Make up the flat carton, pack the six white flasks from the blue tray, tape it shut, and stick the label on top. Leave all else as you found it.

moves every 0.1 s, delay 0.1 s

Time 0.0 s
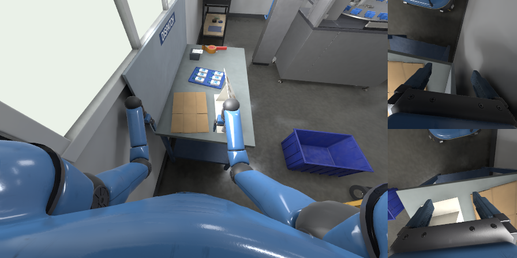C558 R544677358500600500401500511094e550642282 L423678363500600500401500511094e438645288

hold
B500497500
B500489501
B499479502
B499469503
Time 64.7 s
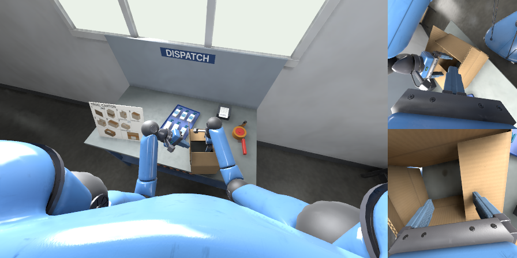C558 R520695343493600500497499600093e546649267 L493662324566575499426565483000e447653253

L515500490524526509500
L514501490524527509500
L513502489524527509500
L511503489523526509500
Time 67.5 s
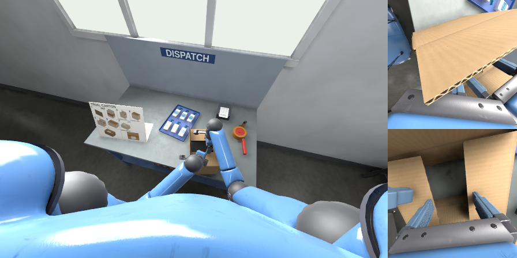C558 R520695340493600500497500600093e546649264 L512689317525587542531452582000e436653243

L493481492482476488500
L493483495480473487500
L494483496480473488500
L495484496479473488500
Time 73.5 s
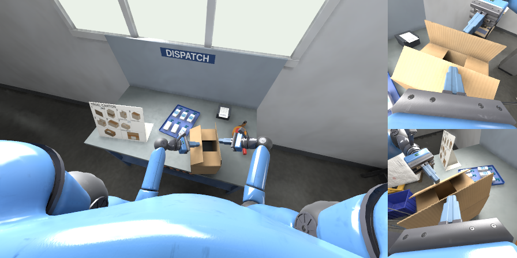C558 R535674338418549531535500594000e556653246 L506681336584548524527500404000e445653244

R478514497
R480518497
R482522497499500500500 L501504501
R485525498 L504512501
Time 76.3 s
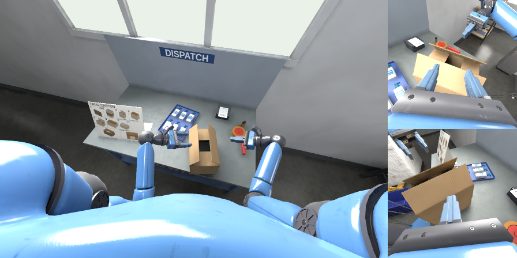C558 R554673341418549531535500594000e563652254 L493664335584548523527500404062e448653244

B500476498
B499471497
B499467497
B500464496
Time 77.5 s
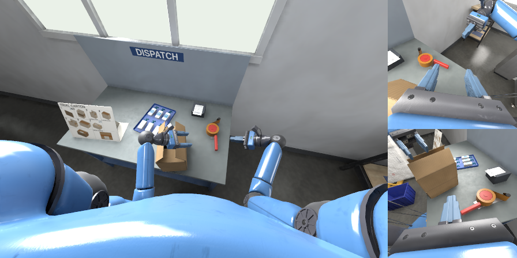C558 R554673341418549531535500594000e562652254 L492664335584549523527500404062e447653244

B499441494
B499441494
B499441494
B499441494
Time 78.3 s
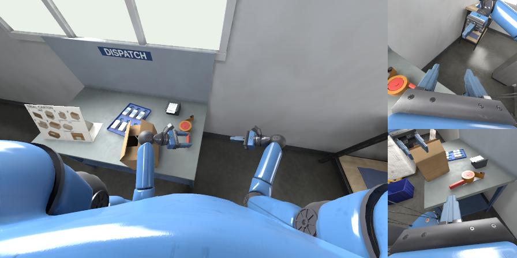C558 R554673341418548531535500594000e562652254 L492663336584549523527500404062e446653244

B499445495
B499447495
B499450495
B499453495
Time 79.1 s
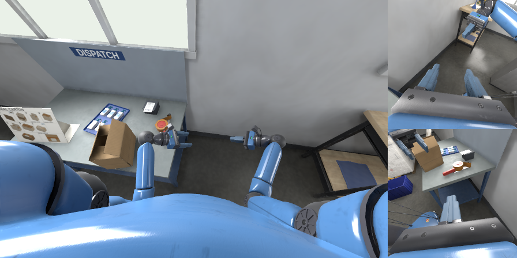C558 R554674341418548531535500594000e561652254 L492663336584549523527500404062e446653244

B499470497
B500474498
B500478498
B500483498
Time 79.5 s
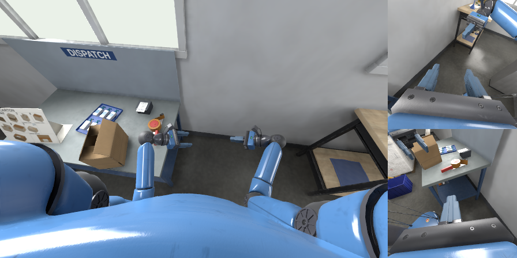C558 R554673341418548531535500594000e561652255 L492663336584549523527500404062e446653244

B500487499
B500492499
B500496499
B502499500
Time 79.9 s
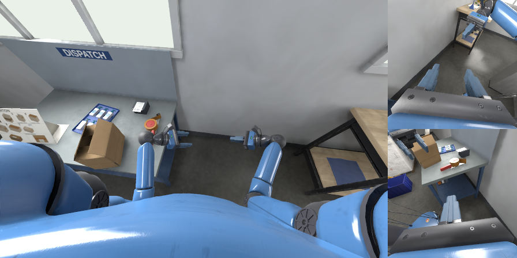C558 R554674341418548531535500594000e561652254 L492664335584549523527500404062e446653244

B506499502
B510498503
B515496503
B520495504
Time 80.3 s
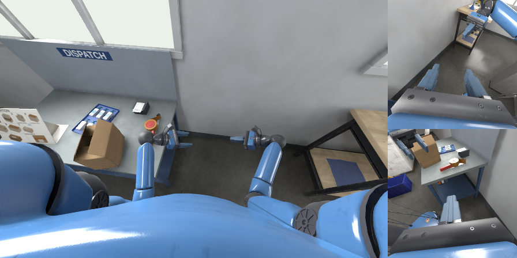C557 R554673342418549531535500594000e563652255 L492663336584548523527500404062e447653245

B524495505
B527494506
B530493507
B533493508
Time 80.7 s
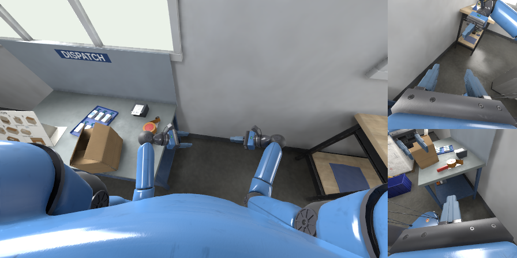C558 R554673341418548531535500594000e562652254 L492663336584549523527500404062e446653244

B535493508
B537492508
B538491509
B538491509
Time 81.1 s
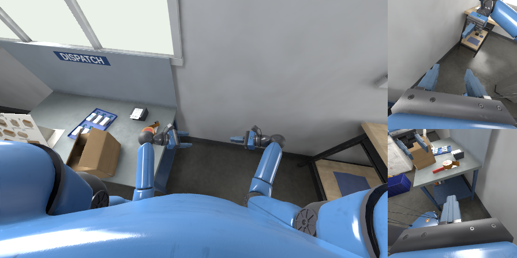C558 R554673341418548531535500594000e562652255 L492663336584548523527500404062e447653244

B538492509
B538492508
B536492508
B534493508
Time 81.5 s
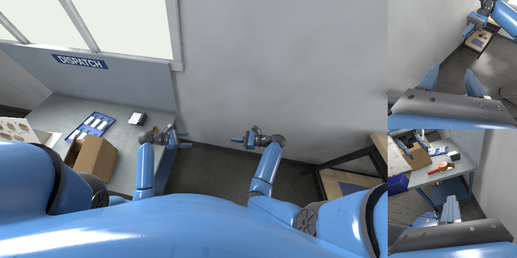C558 R554674341418548531535500594000e562652254 L492664335584549523527500404062e446653244

B531493507
B528493506
B525494506
B521496505
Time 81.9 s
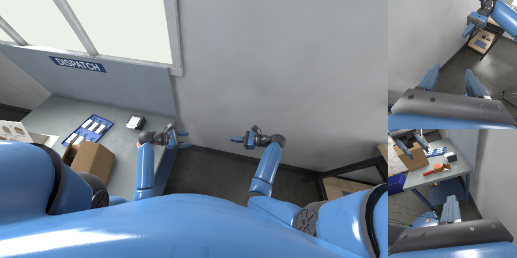C558 R554674341418549531535500594000e562652254 L492664335584549523527500404062e446653243

B517497504
B512497503
B507498502
hold
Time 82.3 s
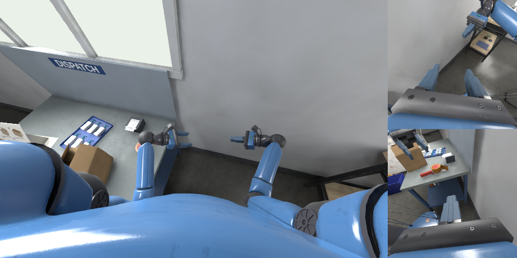C558 R554674341418548531535500594000e562652254 L492664335584549523527500404062e446653243

hold
hold
hold
hold
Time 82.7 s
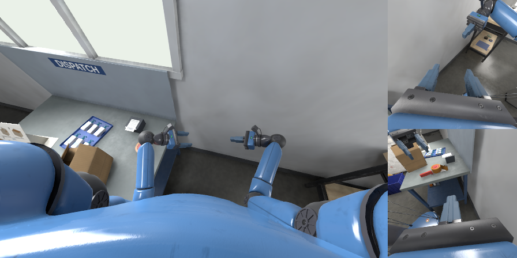C558 R554673341418548531535500594000e562652255 L492663336584549523527500404062e446653244

hold
R500504500 L481515500492494507500
R500507499 L461530498485489514500
R500505499 L453535497483487515500
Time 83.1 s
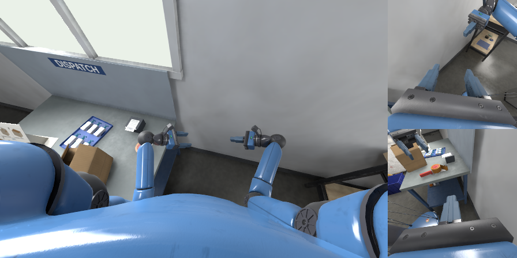C558 R554674341418548531535500594000e562652254 L489666335581553524530497405062e446653243

L453536497482485515500
L453536497482485515500
L453535498482485515500
L454535498482485516500
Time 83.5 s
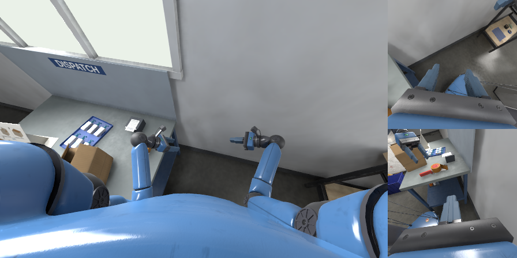C558 R554676341418548531535500594000e562652254 L468682334562575522552482416062e447653245

L453535496482486516500
L452534495481486516500
L452532494481486517500
L451531493481486518500
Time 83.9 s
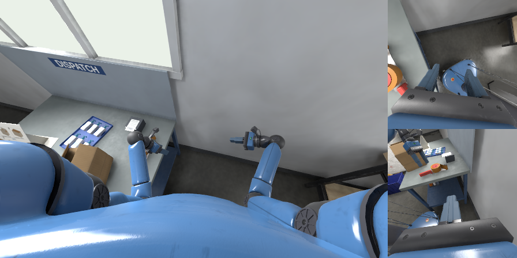C558 R554676341418548531535500594000e562652254 L448697333539591509573475436062e446653251

L451531493481486518500
L452530494481486517500
L453531495482485516500
L455533495483485515500
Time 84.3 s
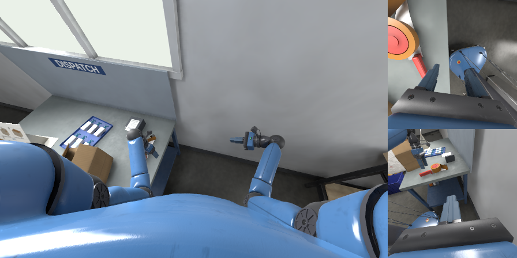C558 R554676341418548531535500594000e562652254 L427711330516598488590481460062e443653261

L457534494484486515500
L460533493485488514500
L463531491487489513500
L476520494492493508500
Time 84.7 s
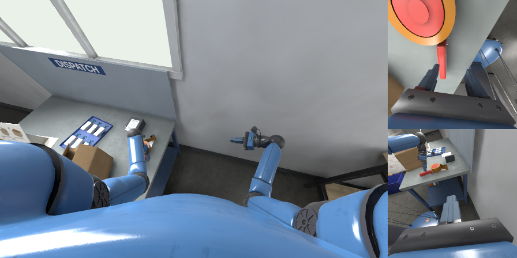C558 R554676341418548531535500594000e562652254 L408726327500594465598493484062e436649276

hold
L499500500500500502500
hold
hold
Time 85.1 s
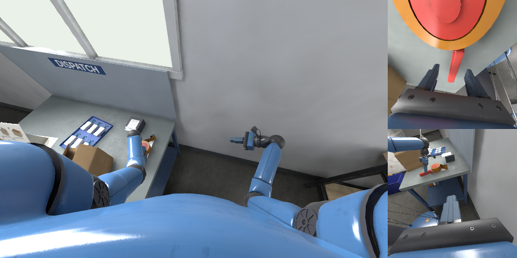C558 R554676341418549531535500594000e562652254 L402731325496591458600500490062e433647282

R500500500 L502508496500498500500
L503516492500497499500
L502520494
L500519498
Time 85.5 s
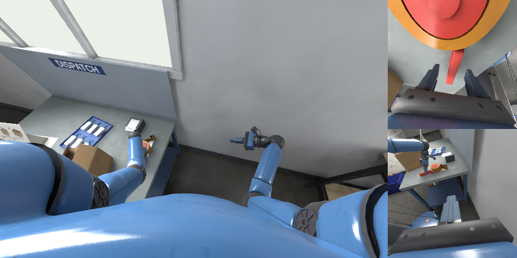C558 R554676341418548531535500594000e562652254 L403734323497591458600500493062e433647282

L500516500
L500512501
L500506500
hold
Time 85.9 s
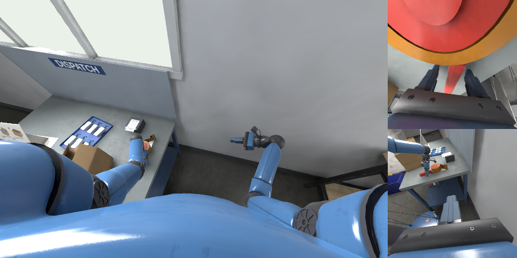C558 R554676341418548531535500594000e562652254 L403742323497590458600500493062e431645286

hold
L500500500500500500460
L500500500500500500460
L500499500500500500460
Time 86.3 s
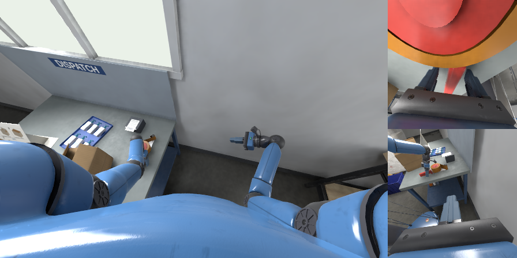C558 R554676341418548531535500594000e562652254 L403742323497591458600500493062e431645287

hold
L500500500500500500460
L500500500500500500467
hold
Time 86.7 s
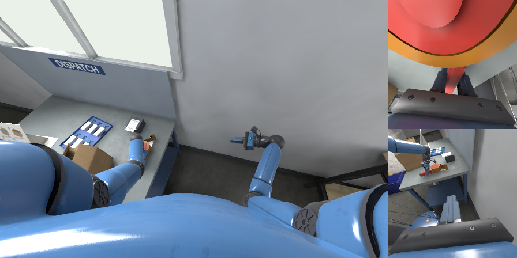C558 R554676341418548531535500594000e562652254 L403742323497591458600500493027e431645287

hold
L500499500
L500494500
L500486500
